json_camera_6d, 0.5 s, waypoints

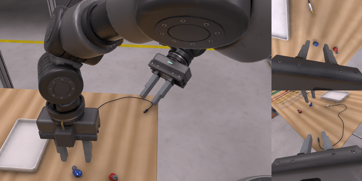R 39 18 750, -60 78 -20, -74 -43 52, 30. L -129 140 595, 0 79 61, 100 3 -4, 42. Camera 535, 0 -77 -64
{"right": {"position": [0.039, 0.018, 0.750], "rotation": [-0.313, -0.459, -0.831, -0.740, -0.431, 0.517], "gripper": 0.030}, "left": {"position": [-0.129, 0.140, 0.595], "rotation": [0.054, -0.611, 0.790, 0.999, 0.032, -0.043], "gripper": 0.042}}

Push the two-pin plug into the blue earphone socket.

{"right": {"position": [0.035, 0.035, 0.758], "rotation": [-0.310, -0.458, -0.833, -0.745, -0.427, 0.512], "gripper": 0.024}, "left": {"position": [-0.129, 0.155, 0.603], "rotation": [0.063, -0.611, 0.789, 0.998, 0.038, -0.051], "gripper": 0.034}}
